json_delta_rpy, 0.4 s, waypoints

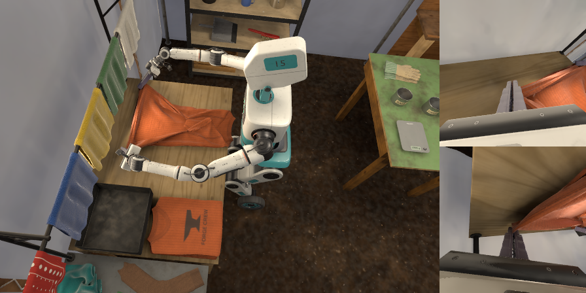R 767 -233 852, 58 50 -65, -35 87 36, 3. L 770 204 851, 56 -54 -63, -33 -84 42, 4. Base. Camera 264 866 2304, -1 -46 -89, -99 -9 6

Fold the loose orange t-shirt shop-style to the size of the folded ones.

{"right": {"position": {"x": -1.9, "y": -4.9, "z": -5.6}, "rotation": {"roll": 1.1, "pitch": 0.5, "yaw": 0.4}, "grip": 0.01}, "left": {"position": {"x": -2.1, "y": 5.1, "z": -5.7}, "rotation": {"roll": -0.9, "pitch": 0.2, "yaw": -0.4}, "grip": 0.04}}
